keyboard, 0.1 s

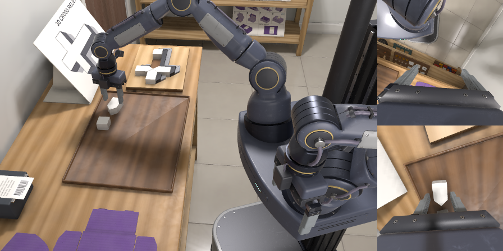R -289 872 1062, 0 100 0, 95 0 -30, 51. L 198 634 433, 0 100 0, 26 0 -97, 110. Base. Camera 930, -1 69 72, 100 1 0

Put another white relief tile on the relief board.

R> a1 f5
